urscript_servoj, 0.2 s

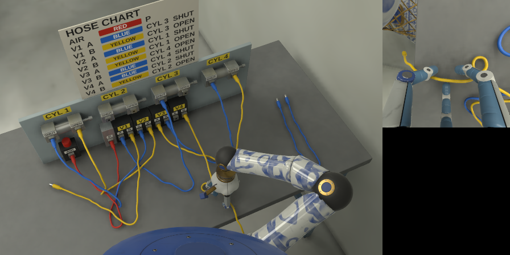R joints -85 -55 -92 138 -65 64 53, 331 -128 31, 0 0 -100, 96 -28 0, 39, tips 0 -27 146, 24 14 146, -24 14 147. Torso joints 508. Base. Camera -221 230 1387, 52 -23 -82, -42 -91 -1
servoj([-1.4886, -0.9515, -1.6007, 2.4008, -1.1401, 1.1127, 0.9223])
rq_move(184)
set_thumb([0.000, -0.027, 0.146])
set_index([0.024, 0.014, 0.146])
set_middle([-0.024, 0.014, 0.147])
set_torso([0.508])
set_base([0.000, 0.000, 0.0000])

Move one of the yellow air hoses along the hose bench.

rq_move(202)
set_thumb([0.000, -0.023, 0.146])
set_index([0.020, 0.012, 0.146])
set_middle([-0.019, 0.011, 0.147])
